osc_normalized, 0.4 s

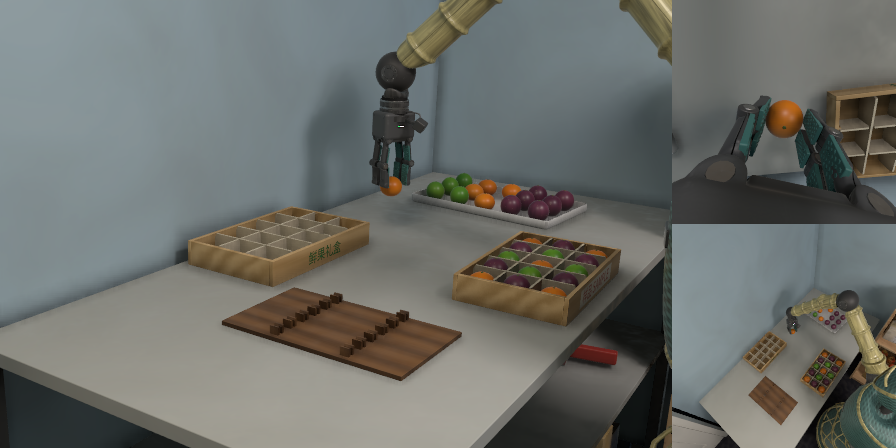R 764 -443 913, 0 -1 -100, 60 80 -1, 45. Base. Camera 255 1309 1321, 33 -90 -28, -94 -35 3

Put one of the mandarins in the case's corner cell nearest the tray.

[0.233, 0.467, -0.013, -0.004, 0.002, 0.405, 0.28, 0.000, 0.000, 0.000]
